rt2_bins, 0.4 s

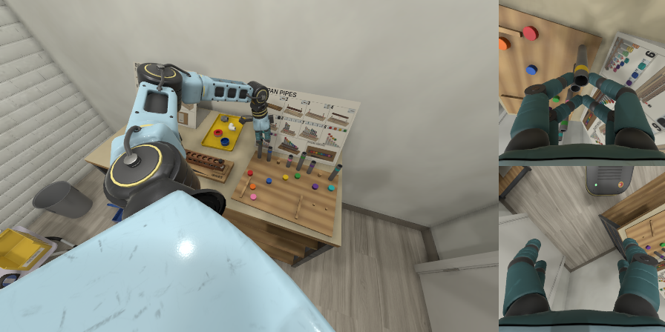R 365 -262 406, 0 0 -100, 0 100 0, 112, tips 19 -66 131, 19 66 131, -19 66 131, -19 -66 131. L 488 450 136, 14 -14 -98, 71 70 0, 14, tips 19 14 131, 19 -16 131, -19 -5 128, -19 6 128. Base. Head 52 53. Camera 99 60 660, 37 48 -80, 79 -61 0

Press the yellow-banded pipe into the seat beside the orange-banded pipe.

0 128 128 128 128 128 128 0 128 128 128 128 128 128 128 128 128 128 128 128 116 136 166 127 128 127 255 128 124 126 128 133 123 128 133 124 128 124 125 128 128 128 128 128
